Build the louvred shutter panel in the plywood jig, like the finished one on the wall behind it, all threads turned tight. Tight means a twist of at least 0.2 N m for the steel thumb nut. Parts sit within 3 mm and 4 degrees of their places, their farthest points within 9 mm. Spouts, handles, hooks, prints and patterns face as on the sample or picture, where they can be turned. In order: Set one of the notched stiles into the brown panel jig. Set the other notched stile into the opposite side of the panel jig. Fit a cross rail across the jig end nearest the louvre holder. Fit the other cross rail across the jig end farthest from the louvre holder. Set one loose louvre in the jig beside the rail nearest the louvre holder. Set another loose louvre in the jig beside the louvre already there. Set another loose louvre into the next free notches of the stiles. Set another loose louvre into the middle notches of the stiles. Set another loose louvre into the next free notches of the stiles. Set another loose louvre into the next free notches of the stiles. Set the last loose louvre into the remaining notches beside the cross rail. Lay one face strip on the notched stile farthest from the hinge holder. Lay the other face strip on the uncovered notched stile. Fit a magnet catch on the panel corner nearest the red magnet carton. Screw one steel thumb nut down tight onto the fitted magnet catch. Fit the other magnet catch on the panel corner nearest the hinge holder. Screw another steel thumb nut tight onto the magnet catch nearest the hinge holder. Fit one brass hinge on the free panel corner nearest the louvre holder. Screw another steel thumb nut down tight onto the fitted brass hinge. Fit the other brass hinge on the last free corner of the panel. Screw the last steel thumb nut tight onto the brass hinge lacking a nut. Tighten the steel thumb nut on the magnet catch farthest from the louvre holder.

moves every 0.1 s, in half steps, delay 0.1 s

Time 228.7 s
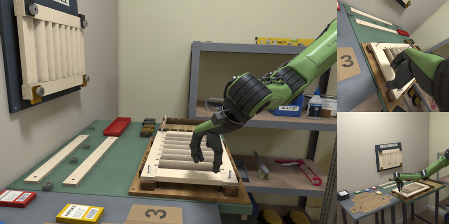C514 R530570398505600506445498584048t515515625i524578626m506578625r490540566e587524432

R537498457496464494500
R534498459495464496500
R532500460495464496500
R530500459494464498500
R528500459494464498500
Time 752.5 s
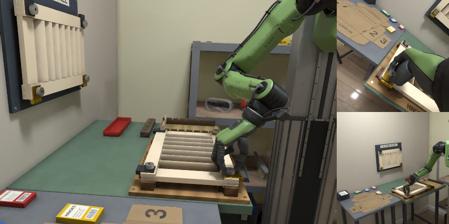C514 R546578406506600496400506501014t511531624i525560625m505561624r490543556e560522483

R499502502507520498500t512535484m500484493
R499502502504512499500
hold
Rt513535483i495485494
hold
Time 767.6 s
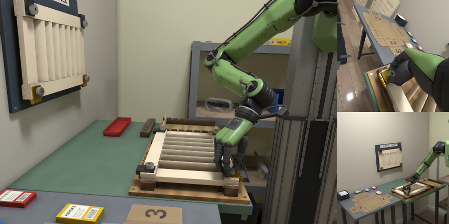C514 R546577406500600500416500446016t516530624i524561625m507561625r490540560e551511491

R500500500497514497500t503535484
R498502499497522495500
R498502499496528494500m498483492r500501498
R498502499496530494500
R497504501497532495500
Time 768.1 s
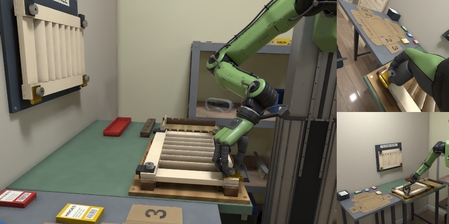C514 R546577406503600496408502461015t512531624i525560625m506561625r490542557e553513490

R497504501501532496500t509535484r500501500
R497504503503532497500
R497504503503534497500
R497504503503534497500t513535484i496486494
R499504504505534497500
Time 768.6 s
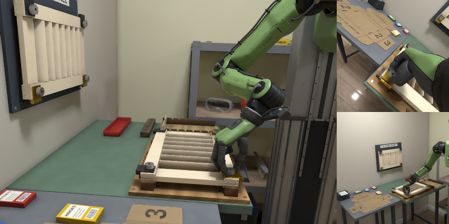C514 R546578406505600495401505490014t508531624i525559624m506561625r490543556e558519485

R499504502507532498500t516535484
R500502500507528498500
R500502500507522498500
R501502498t517535484i497484494
hold
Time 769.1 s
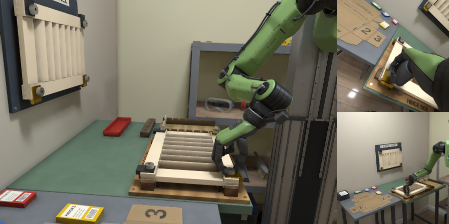C514 R546578407506600499401506514013t508532623i524561625m505559624r490543556e562525478

R501502498500502500500t518535483i497483493m500487493
hold
hold
R499502496504510499500
R499502496507522498500t518535483m500488494
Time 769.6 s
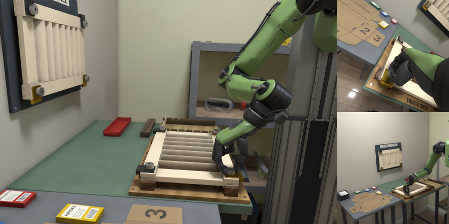C514 R546578407506600499401506515012t509532623i524561625m506557624r490543556e562525478

R500502494509530497500
R500502494511530497500t520536483i496482493m499489495
R500502494507520498500
hold
Rt521536482m500490495
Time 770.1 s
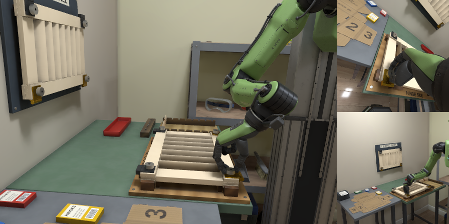C514 R546577407507600505406505535012t509532624i524561625m505556624r490543556e565528470

R499504496501502498500
R498500499500500500500
Rm501492496
Ri496480491
Ri496479491m501495497
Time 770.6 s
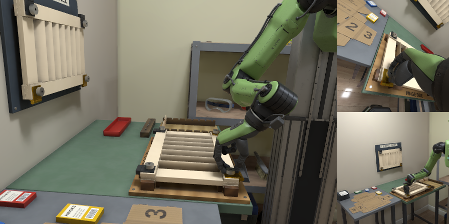C514 R546577408507600505406505535012t512531624i524562625m505554623r490543556e565528471

Rm500497499
R495502488t515536482i498480492m500500501
hold
Rt514535483i499481492m500501500
Rt508517494i500491497
Rt500499500i501500500m500500499
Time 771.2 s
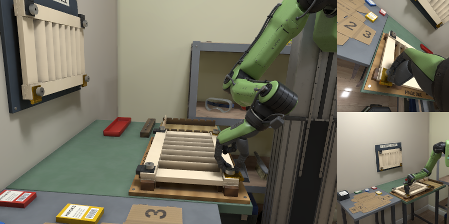C514 R547577408507600505406505535010t515531624i520562625m506551621r490543556e565528471

Rt500498500i500502500m500501500
Rt501498500i500503500m500503500
Rt502498500i500504500m500504501
Rt503495500i501507501m500512502r500499503
Ri502505501m501515503r500498506
